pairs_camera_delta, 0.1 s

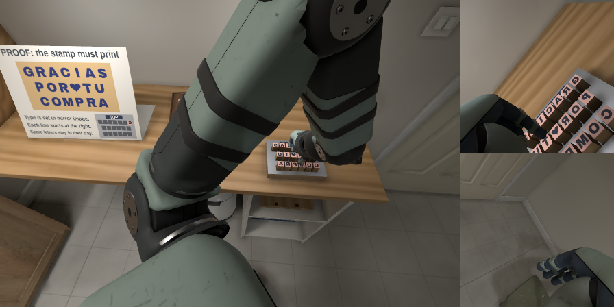R 473 364 203, 0 58 81, 98 -17 11, 81, tips 13 -10 103, 18 89 104, 3 90 105, -11 90 102. L 197 6 588, 2 59 81, -5 81 -58, 12, tips 13 -22 104, 13 -57 106, 5 -36 61, -8 -34 55. Base. Head 58 54. Camera 581, 0 -58 -81

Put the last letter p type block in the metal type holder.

R: position x=+0 y=+0 z=+0 | L: position x=+0 y=-7 z=-9 rotation rx=+0.0 ry=-0.1 rz=+0.0 grip=-1 thumb thumb_x=+0 thumb_y=+0 thumb_z=+0 index index_x=-1 index_y=+1 index_z=+0 middle middle_x=+0 middle_y=+0 middle_z=+1 ring ring_x=+0 ring_y=+0 ring_z=+0 | base forward=+0 left=+0 turn_left=+0.0 | head pan=-0.1 tilt=+0.0
